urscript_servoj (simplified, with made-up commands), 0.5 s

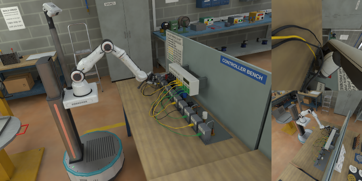R joints 2 49 98 -58 -49 -14, 790 115 31, 77 1 -64, -1 100 0, 0, tips 24 55 155, 26 76 158, 9 62 95, -14 58 85, -30 57 77. Torso joints 546. Base. Camera 285 -1568 912, 14 87 -47, 97 -22 -11
servoj([0.0377, 0.8557, 1.7144, -1.0143, -0.8511, -0.2498])
rq_move(255)
set_thumb([0.024, 0.055, 0.155])
set_index([0.026, 0.076, 0.158])
set_middle([0.009, 0.062, 0.095])
set_ring([-0.014, 0.058, 0.085])
set_little([-0.030, 0.057, 0.077])
set_torso([0.546])
set_base([0.000, 0.000, 0.0000])

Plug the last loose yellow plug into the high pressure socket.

servoj([0.0367, 0.8852, 1.6518, -1.0440, -0.8390, -0.2137])
set_thumb([0.027, 0.077, 0.143])
set_index([0.031, 0.054, 0.144])
set_middle([0.009, 0.063, 0.090])
set_ring([-0.014, 0.060, 0.080])
set_little([-0.030, 0.059, 0.072])
set_base([0.000, 0.000, 0.0001])
